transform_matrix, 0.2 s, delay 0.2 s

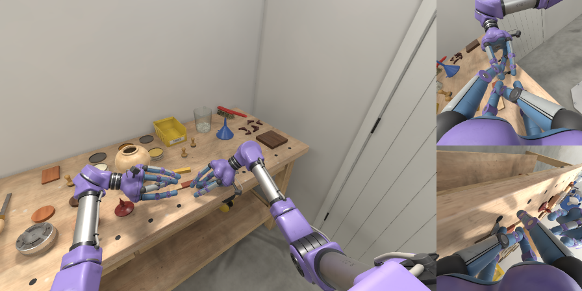R 658 -206 25, 18 74 -65, 47 51 72, 0, tips 0 28 160, 32 5 190, -1 36 190, -29 6 189. L 644 -88 115, -16 -92 -35, -95 4 32, 0, tips 0 -27 161, 32 -5 189, -1 -36 190, -32 -4 189. Camera 100 -36 667, 74 -34 -58, -41 -91 0
right matrix: -0.867 0.467 0.176 0.658 0.428 0.514 0.743 -0.206 0.256 0.719 -0.646 0.025; gripper: 0.000; thumb: 0.000 0.028 0.160; index: 0.032 0.005 0.190; middle: -0.001 0.036 0.190; ring: -0.029 0.006 0.189
left matrix: 0.279 -0.947 -0.160 0.644 -0.385 0.043 -0.922 -0.088 0.880 0.319 -0.352 0.115; gripper: 0.000; thumb: 0.000 -0.027 0.161; index: 0.032 -0.005 0.189; middle: -0.001 -0.036 0.190; ring: -0.032 -0.004 0.189

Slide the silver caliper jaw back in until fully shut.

right matrix: -0.865 0.470 0.177 0.669 0.432 0.516 0.740 -0.244 0.256 0.717 -0.649 0.025; thumb: 0.000 0.029 0.159; middle: -0.001 0.034 0.189; ring: -0.035 0.000 0.191
left matrix: 0.279 -0.947 -0.161 0.644 -0.385 0.043 -0.922 -0.088 0.880 0.319 -0.352 0.115; thumb: 0.000 -0.028 0.160; index: 0.032 -0.006 0.189; middle: -0.001 -0.033 0.189; ring: -0.032 -0.004 0.190
